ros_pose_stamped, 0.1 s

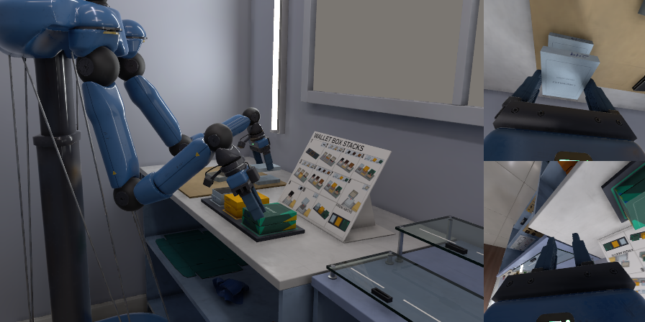R 514 -358 128, 47 -10 -88, 21 98 0, 32. L 603 404 84, 28 12 -95, -41 91 0, 82. Base. Camera 415 -1492 513, 5 98 -21, 100 -5 1
right_pose: {position: {x: 0.5139, y: -0.3584, z: 0.1283}, orientation: {x: 0.100, y: 0.963, z: -0.025, w: 0.248}}
right_gripper: {position: 0.0321}
left_pose: {position: {x: 0.6034, y: 0.4038, z: 0.0841}, orientation: {x: -0.205, y: 0.967, z: 0.031, w: 0.151}}
left_gripper: {position: 0.0820}
base: {forward: 0.0000, left: 0.0000, turn_left: 0.000}

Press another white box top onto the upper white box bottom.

left_pose: {position: {x: 0.6033, y: 0.4038, z: 0.0838}, orientation: {x: -0.205, y: 0.966, z: 0.031, w: 0.151}}
left_gripper: {position: 0.0770}
base: {forward: -0.0002, left: 0.0004, turn_left: 0.000}
